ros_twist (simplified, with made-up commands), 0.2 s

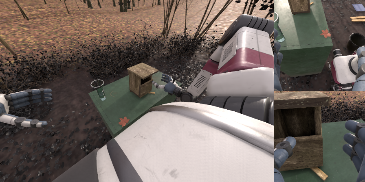R 413 -515 159, 99 -6 -9, -6 -100 0, 82, tips 0 -50 145, 23 50 147, 0 49 147, -23 49 147. L 481 90 288, -16 -86 -48, -98 18 0, 126, tips 0 76 145, 23 -74 147, 0 -74 147, -23 -74 147. Camera 103 -52 574, 55 -45 -70, -63 -77 0

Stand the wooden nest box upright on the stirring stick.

right_twist: {linear: {x: -0.121, y: -0.047, z: 0.066}, angular: {x: 0.04, y: 0.55, z: 0.05}}
right_gripper: {position: 0.085}
right_thumb: {thumb_x: 0.000, thumb_y: 0.000, thumb_z: 0.000}
right_index: {index_x: 0.000, index_y: 0.000, index_z: 0.000}
right_middle: {middle_x: 0.000, middle_y: 0.000, middle_z: 0.000}
right_ring: {ring_x: 0.000, ring_y: 0.000, ring_z: 0.000}
left_twist: {linear: {x: 0.000, y: 0.000, z: 0.000}, angular: {x: 0.00, y: 0.00, z: 0.00}}
left_gripper: {position: 0.126}
left_thumb: {thumb_x: 0.000, thumb_y: 0.000, thumb_z: 0.000}
left_index: {index_x: 0.000, index_y: 0.000, index_z: 0.000}
left_middle: {middle_x: 0.000, middle_y: 0.000, middle_z: 0.000}
left_ring: {ring_x: 0.000, ring_y: 0.000, ring_z: 0.000}
